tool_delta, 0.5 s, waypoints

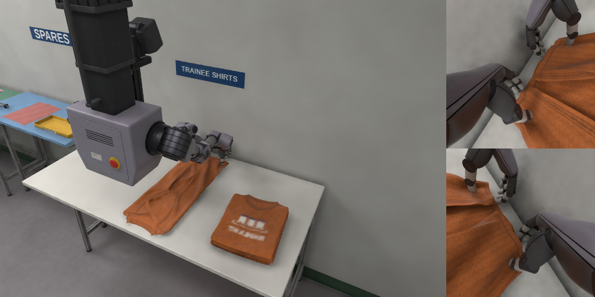R 14 1085 1589, 1 100 -2, -4 2 100, 49, tips 15 14 124, 23 78 125, 5 78 125, -14 79 122, -35 79 109. L -122 1083 1660, -2 100 -1, -84 -2 -54, 49, tips 15 -14 125, 23 -78 125, 5 -78 125, -14 -78 121, -35 -79 110. Base. Camera 1900, 1 53 85, 100 -2 0

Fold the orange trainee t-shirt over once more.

R503499487500501500498t501502500i500500500m500500500r500500500l500500500 L501502504501500500495t499495499i500500500r500500500l500500500 B500500500
